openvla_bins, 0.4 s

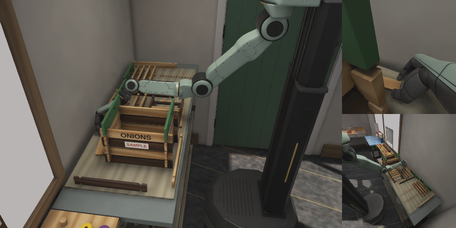R -324 86 1454, -4 100 4, -100 -4 0, 17, tips 20 30 149, 20 80 151, 8 53 80, -13 46 71. Base. Camera 948, -1 -81 -58

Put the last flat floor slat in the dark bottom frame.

144 114 147 172 132 131 5 128 128 128 128 128 128 128 128 128 128 128 128 128 128 128
